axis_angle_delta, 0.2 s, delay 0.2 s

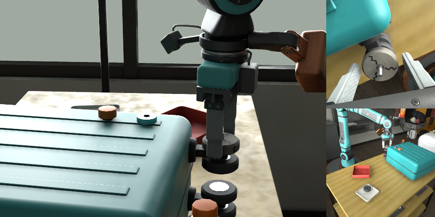R 599 141 147, 0 0 -100, -38 -92 0, 67. Camera 717 856 463, -4 -94 -35, -100 5 0

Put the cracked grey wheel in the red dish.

position: 0.0 0.0 -0.2; gripper: 2.7
